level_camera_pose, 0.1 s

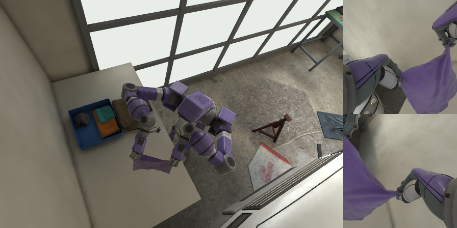R -42 1106 295, -30 88 -38, -9 -42 -90, 0, tips 13 43 124, 22 48 125, 4 49 126, -13 47 122. L 161 1106 275, -21 90 -37, 27 42 87, 0, tips 15 -45 122, 21 -58 124, 5 -55 124, -13 -54 122. Base. Camera 1469, 13 87 47, 99 -15 0
R490776324470588462491458410000t500500500i500500500m500500500r500500500 L540777319479590463527542587000t500500500i500500500m500500500r500500500 B500500500

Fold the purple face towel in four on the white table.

R489776324470588462491458410000t506525488i497484492m500492495 Lt503483491i499512495m500504498 B470465546
